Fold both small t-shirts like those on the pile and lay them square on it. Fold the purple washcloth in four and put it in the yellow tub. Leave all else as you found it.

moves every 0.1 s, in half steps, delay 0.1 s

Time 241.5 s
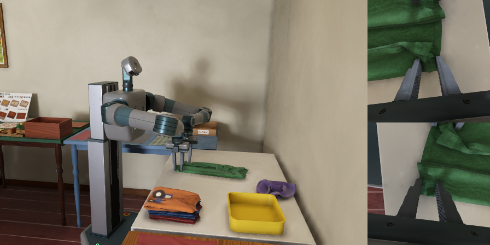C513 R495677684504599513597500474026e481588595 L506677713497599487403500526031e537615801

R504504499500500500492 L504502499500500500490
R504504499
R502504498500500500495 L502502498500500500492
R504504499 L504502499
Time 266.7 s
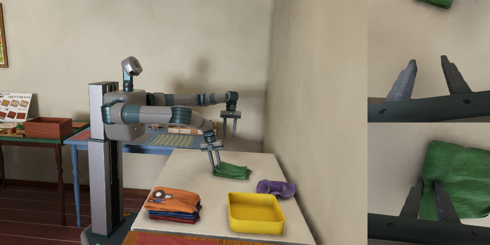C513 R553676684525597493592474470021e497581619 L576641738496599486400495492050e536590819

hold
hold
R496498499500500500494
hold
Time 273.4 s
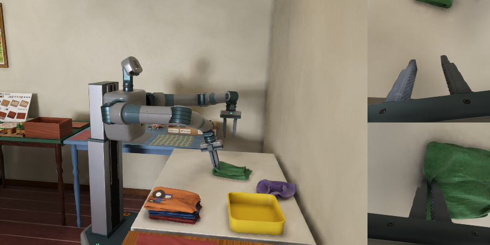C513 R554676684525596493592474470007e497581619 L576641738496599486400495492050e536590819

R500436498503500509500
R502422498504500511500
R505416497504500515500
R507412497503500517500
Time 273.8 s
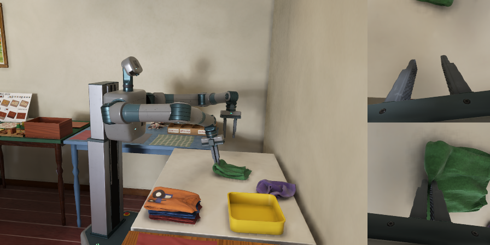C513 R554667684521598494593478469006e496576618 L576641738496599486400495492050e536590819

R507416497503500517500
R504440499
hold
hold
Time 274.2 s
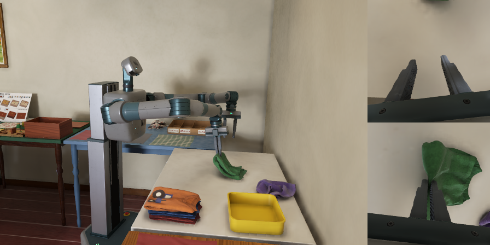C513 R555653684512599496594487469006e496570619 L576641738496599486400495492050e536590819

R498496498500500500500
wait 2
R496498499
hold
R500490498
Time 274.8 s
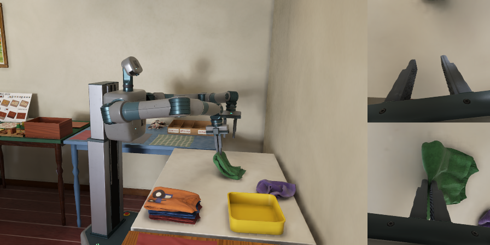C513 R556652684512599496594488469006e496570620 L576641738496599486400495492050e536590819

R505474495502500502500e501488506
R511454494
R511438494501502504500
R511426494501502504500
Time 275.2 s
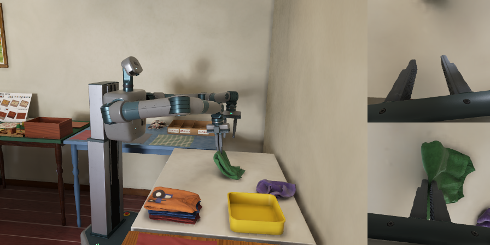C513 R557649683511599497594489469006e496567620 L576641738496599486400495492050e536590819

R511418494501502504500
R511410492501502504500
R507406491501502506500
R506404491501502506500
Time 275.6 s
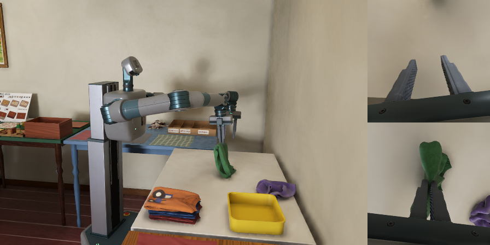C513 R559635682508600498594491468006e495562622 L576641738496599487400495492050e536590819

R503402492501502506500
R503402492501502506500
R501404494
R501410494501502504500
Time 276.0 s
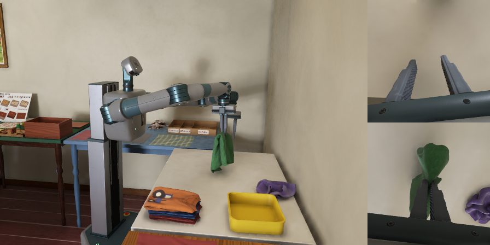C513 R560619681504600498594495467006e494554625 L576641738496599487400495492050e536590819

R499418496501500504500
R499424496501502504500
R496434497501500504500
R496450497
